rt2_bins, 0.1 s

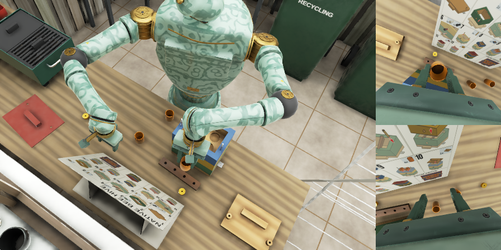R 570 -250 179, 0 -11 -99, -33 -94 11, 58. L 597 56 259, 26 -5 -96, -18 -98 0, 39. Base. Camera 940 78 1175, -47 -5 -88, -22 97 7

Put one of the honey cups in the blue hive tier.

0 120 124 122 129 133 148 120 113 136 130 128 128 131 170 128 128 128
